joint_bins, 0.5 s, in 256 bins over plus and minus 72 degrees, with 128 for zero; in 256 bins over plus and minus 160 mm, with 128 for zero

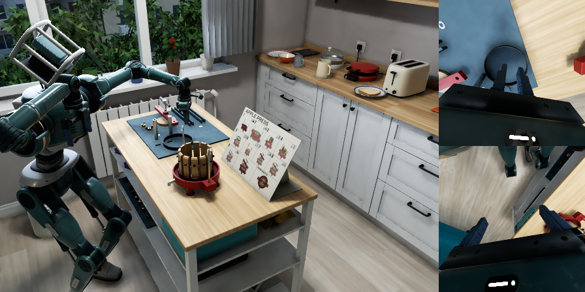R joints 127 48 -82 131 -47 99 -92, 249 -151 360, -1 0 -100, -1 100 0, 110. L joints 114 77 -120 92 -86 81 23, 438 477 156, 4 1 -100, 16 -99 0, 22. Torso joints 377. Base. Camera 1092 -1186 1000, -24 84 -49, 96 27 -1

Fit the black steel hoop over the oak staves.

128 128 128 128 128 128 128 255 120 147 125 126 121 121 107 44 128 128 128 128
